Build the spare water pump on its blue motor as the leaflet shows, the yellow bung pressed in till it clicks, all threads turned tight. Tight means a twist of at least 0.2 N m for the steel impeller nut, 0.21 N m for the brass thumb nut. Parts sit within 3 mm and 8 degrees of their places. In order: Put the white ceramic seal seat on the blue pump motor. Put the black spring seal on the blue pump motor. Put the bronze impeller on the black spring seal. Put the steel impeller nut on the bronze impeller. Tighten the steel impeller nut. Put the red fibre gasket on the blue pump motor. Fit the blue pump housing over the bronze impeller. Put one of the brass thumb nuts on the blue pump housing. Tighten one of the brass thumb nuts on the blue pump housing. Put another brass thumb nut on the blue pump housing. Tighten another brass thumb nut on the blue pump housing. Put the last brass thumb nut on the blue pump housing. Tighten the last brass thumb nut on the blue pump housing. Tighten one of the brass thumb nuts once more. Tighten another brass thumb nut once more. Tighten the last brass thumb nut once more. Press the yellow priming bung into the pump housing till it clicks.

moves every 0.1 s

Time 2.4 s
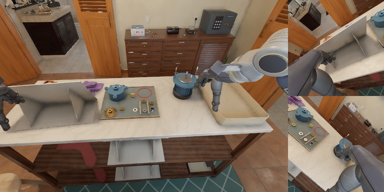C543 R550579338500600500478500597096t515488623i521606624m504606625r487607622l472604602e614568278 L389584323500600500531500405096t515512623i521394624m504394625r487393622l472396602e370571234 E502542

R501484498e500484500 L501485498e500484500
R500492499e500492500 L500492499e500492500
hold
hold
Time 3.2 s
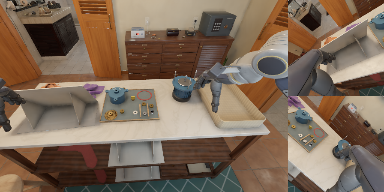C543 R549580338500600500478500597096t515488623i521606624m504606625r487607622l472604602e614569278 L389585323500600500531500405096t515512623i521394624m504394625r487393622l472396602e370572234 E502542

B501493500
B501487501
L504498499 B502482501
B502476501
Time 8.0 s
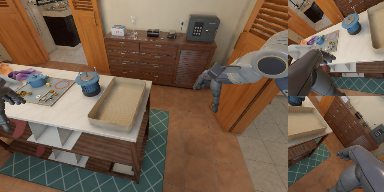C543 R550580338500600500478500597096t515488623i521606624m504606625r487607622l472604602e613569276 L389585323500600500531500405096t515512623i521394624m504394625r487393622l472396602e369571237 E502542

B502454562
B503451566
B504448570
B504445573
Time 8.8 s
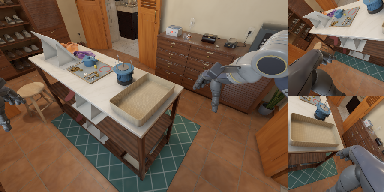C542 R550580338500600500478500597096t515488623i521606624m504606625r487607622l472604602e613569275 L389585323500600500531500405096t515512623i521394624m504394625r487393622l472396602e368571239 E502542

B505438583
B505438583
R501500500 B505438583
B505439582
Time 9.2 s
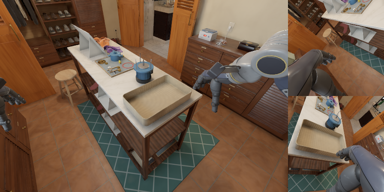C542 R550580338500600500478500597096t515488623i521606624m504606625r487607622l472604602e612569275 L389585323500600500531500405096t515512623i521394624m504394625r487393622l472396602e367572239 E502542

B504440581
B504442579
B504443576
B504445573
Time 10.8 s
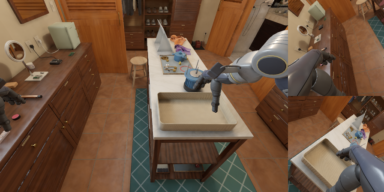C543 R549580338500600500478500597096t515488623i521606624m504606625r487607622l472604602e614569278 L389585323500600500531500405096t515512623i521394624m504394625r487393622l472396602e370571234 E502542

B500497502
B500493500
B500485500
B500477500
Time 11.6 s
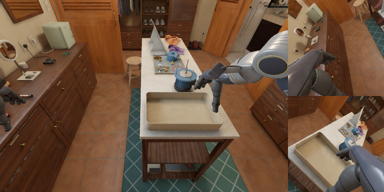C543 R550580338500600500478500597096t515488623i521606624m504606625r487607622l472604602e612569278 L389585323500600500531500405096t515512623i521394624m504394625r487393622l472396602e368571234 E502542

B500446500
B500441500
B500438500
B500435500
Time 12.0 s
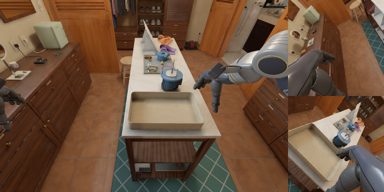C543 R550580338500600500478500597096t515488623i521606624m504606625r487607622l472604602e611569278 L389585323500600500531500405096t515512623i521394624m504394625r487393622l472396602e367571234 E502542

B500433499
B500431499
B500431500
B500431500
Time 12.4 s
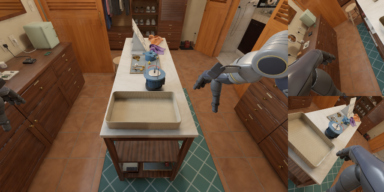C543 R550580338500600500478500597096t515488623i521606624m504606625r487607622l472604602e610569278 L389585323500600500531500405096t515512623i521394624m504394625r487393622l472396602e367571234 E502542

B500432500
B500434500
B500438500
B500441499
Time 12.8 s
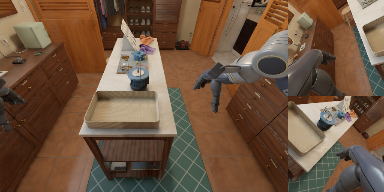C543 R549580338500600500478500597096t515488623i521606624m504606625r487607622l472604602e610569278 L389585323500600500531500405096t515512623i521394624m504394625r487393622l472396602e366571234 E502542

B500445499
B500451500
B500457500
B500462500
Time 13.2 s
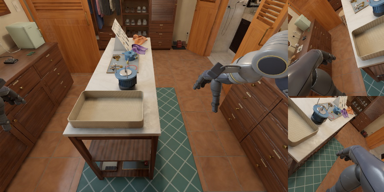C543 R549580338500600500478500597096t515488623i521606624m504606625r487607622l472604602e611569278 L389585323499600500531500405096t515512623i521394624m504394625r487393622l472396602e367571234 E502542

B500468500
B500476500
B500484500
B500491500
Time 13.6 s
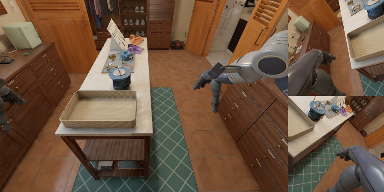C543 R549580338499600500478500597096t515488623i521606624m504606625r487607622l472604602e613569278 L389585323499600500531500405096t515512623i521394624m504394625r487393622l472396602e369571234 E502542

B500496501
B500496505
B500491512
B500485520
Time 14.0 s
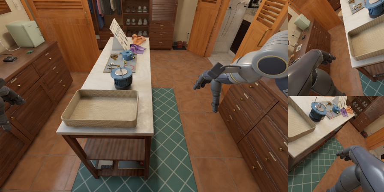C543 R550580338500600500478500597096t515488623i521606624m504606625r487607622l472604602e615569277 L389586323500600500531500405096t515512623i521394624m504394625r487393622l472396602e371571235 E502542

B500480526
B501475532
B501471538
B501467545
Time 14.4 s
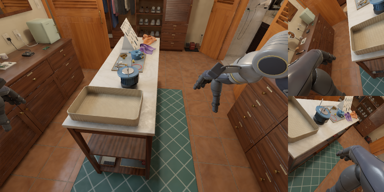C543 R550580338500600500478500597096t515488623i521606624m504606625r487607622l472604602e613569276 L389585323500600500531500405096t515512623i521394624m504394625r487393622l472396602e369571236 E502542

B502462550
B502458556
B502454561
B503451565
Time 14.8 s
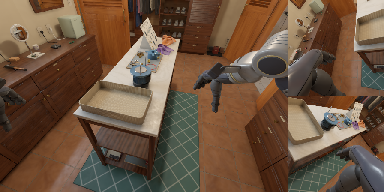C542 R550580338500600500478500597096t515488623i521606624m504606625r487607622l472604602e613569275 L389585323500600500531500405096t515512623i521394624m504394625r487393622l472396602e368571238 E502542

B504448569
B504445572
B504442575
B504441578
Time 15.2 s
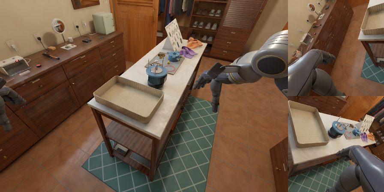C542 R550580338500600500478500597096t515488623i521606624m504606625r487607622l472604602e613569275 L389585323500600500531500405096t515512623i521394624m504394625r487393622l472396602e368571238 E502542

B504440581
B505438582
B505437583
B508435585
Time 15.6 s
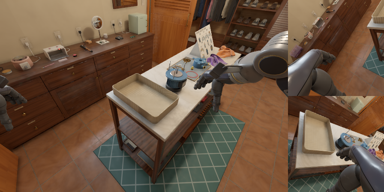C542 R553578340501600502477499597096t515488623i521606624m504606625r487607622l472604602e620571279 L392586325501600501532500405096t515512623i521394624m504394625r487393622l472396602e375572245 E502542

B507435585
B505437582
B504439580
B503441578
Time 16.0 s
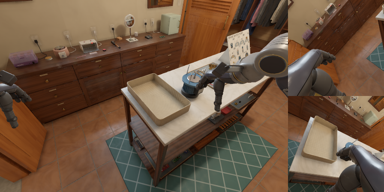C542 R553581341499600500478500598096t515488623i521606624m504606625r487607622l472604602e615572277 L392585326499600500531500405096t515512623i521394624m504394625r487393622l472396602e368570246 E502542

R490498498500499499500 B503444577
B503447574
B503449570
B503450565
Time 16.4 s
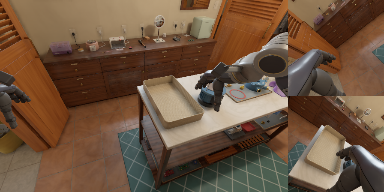C542 R554580341500600500477500597096t515488623i521606624m504606625r487607622l472604602e618572278 L393585326500600500531500405096t515512623i521394624m504394625r487393622l472396602e372570245 E502542

B503453561
L502501503500500500500 B502457557
B502461552
B501465546
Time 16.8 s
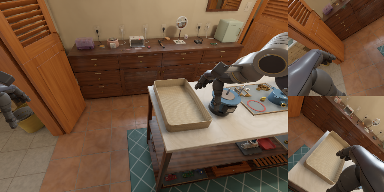C542 R553580341500600500477500597096t515488623i521606624m504606625r487607622l472604602e617572279 L392585326500600500531500405096t515512623i521394624m504394625r487393622l472396602e372570244 E502542

R500501502 B501470540
L502501501 B501474534
B501479528
B500484521
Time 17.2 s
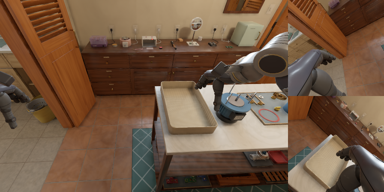C542 R553580341500600500477500597096t515488623i521606624m504606625r487607622l472604602e618572280 L393585326500600500531500405096t515512623i521394624m504394625r487393622l472396602e373571242 E502542

B500489514
B500494508
B500496503
B499493502
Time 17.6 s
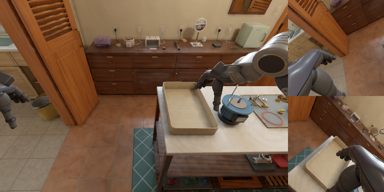C542 R553580342500600500477500597096t515488623i521606624m504606625r487607622l472604602e618572282 L392585326500600500531500405096t515512623i521394624m504394625r487393622l472396602e374571242 E502542

B497487505
B495479508
B493471510
B491465514
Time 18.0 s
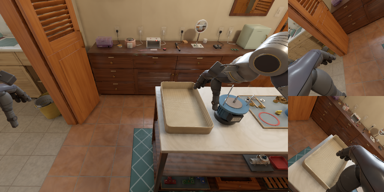C541 R552581344500600501477499597096t515488623i521606624m504606625r487607622l472604602e613572287 L391585329500600501531501405096t515512623i521394624m504394625r487393622l472396602e369571249 E502542

B490461519
B490457523
B489453525
B487449526
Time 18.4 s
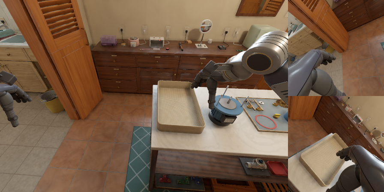C541 R550581345500600500477500597096t515488623i521606624m504606625r487607622l472604602e612571288 L389587330500600500531500405096t515512623i521394624m504394625r487393622l472396602e368572249 E502542

B485444528
B485439530
B485436531
B484434532
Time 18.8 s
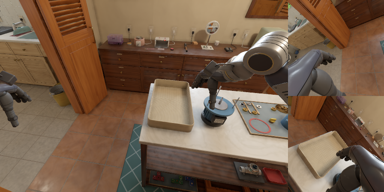C541 R550581345500600500477500597096t515488623i521606624m504606625r487607622l472604602e610571289 L389586330500600500531501405096t515512623i521394624m504394625r487393622l472396602e367572251 E502542

B483432533
B484431533
B484431533
B484431533
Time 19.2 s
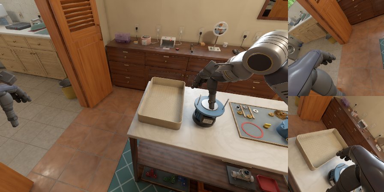C541 R550581345500600500477500597096t515488623i521606624m504606625r487607622l472604602e610571289 L389586330500600500531500405096t515512623i521394624m504394625r487393622l472396602e367572250 E502542

B484432532
B484434531
B484437530
B485439529
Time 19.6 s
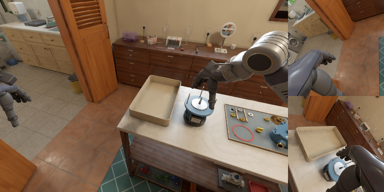C541 R550581345500600500477500597096t515488623i521606624m504606625r487607622l472604602e610571289 L389586330500600500531500405096t515512623i521394624m504394625r487393622l472396602e366572250 E502542

B486443527
B487448525
B489452523
B490457521
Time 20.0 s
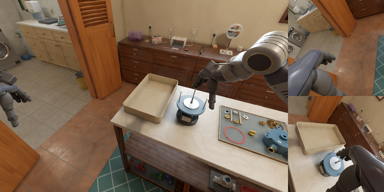C541 R550581346500600500477500597096t515488623i521606624m504606625r487607622l472604602e611571289 L389586330500600500531500405096t515512623i521394624m504394625r487393622l472396602e367572250 E502542

B491463518
B492469515
B493475512
B495482509
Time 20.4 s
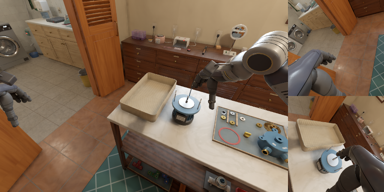C541 R550581345500600500477500597096t515488623i521606624m504606625r487607622l472604602e611571289 L389586330499600500531500405096t515512623i521394624m504394625r487393622l472396602e368572248 E502542

B497489505
hold
hold
hold
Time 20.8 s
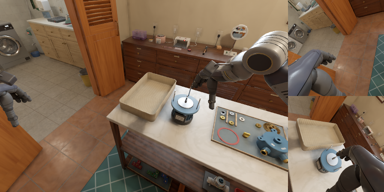C541 R550581345500600500477500597096t515488623i521606624m504606625r487607622l472604602e613571289 L389586330500600500531500405096t515512623i521394624m504394625r487393622l472396602e370572247 E502542

hold
hold
hold
hold
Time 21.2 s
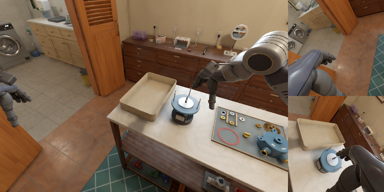C541 R550581345500600500477500597096t515488623i521606624m504606625r487607622l472604602e613571289 L389586330500600500531500405096t515512623i521394624m504394625r487393622l472396602e370572247 E502542

hold
hold
R500503502500500500500 L501502502500500500500 E499500
E484499
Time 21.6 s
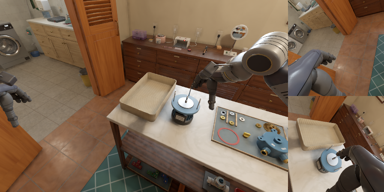C541 R550582345501600500477500597096t515488623i521606624m504606625r487607622l472604602e613571289 L389586329499600500532500405096t515512623i521394624m504394625r487393622l472396602e370572247 E502542

R501501502 E456498
E422496
E393495
E378494
